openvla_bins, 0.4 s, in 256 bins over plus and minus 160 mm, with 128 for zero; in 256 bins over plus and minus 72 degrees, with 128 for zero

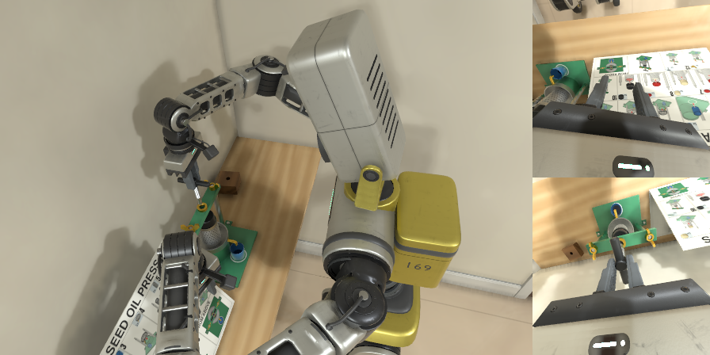R -183 8 977, 7 68 73, -28 72 -64, 19. L -139 270 864, 8 67 74, -57 64 -52, 44. Base. Camera 1049, -7 -67 -74

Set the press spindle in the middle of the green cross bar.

129 132 134 128 128 128 0 128 128 128 128 128 128 103 128 128 128
